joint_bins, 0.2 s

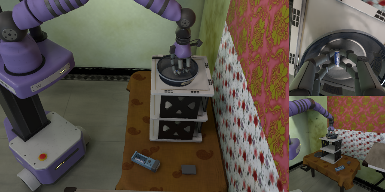R joints -52 63 -23 58 23 63 61, 547 429 369, 0 0 -100, 85 -53 0, 10, tips 18 -12 147, 18 13 146, -18 13 146, -18 -13 146. Torso joints 463. Camera 998 -410 1146, -43 56 -71, 79 61 1

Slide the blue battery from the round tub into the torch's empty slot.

128 128 128 128 128 128 128 0 128 128 128 128 128 128 128 128 128 128 128 128 128
